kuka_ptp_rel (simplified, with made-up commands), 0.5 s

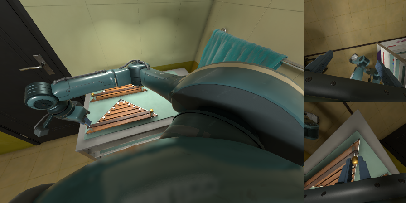R joints 74 18 -80 93 68 -103 133, 464 -56 95, 9 -15 -98, 87 49 0, 17. L joints 98 97 -78 121 -81 107 -123, 302 435 238, 1 0 -100, 52 -85 0, 110. Torso joints 265. Base. Head -51 48. Camera 79 -61 502, 42 -52 -75, -78 -63 0

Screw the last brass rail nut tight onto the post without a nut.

R: PTP_REL {A1 -1.38, A2 -0.36, A3 -0.84, A4 -0.44, A5 -1.38, A6 1.21, A7 0.18}
R: GRIP(0.0)
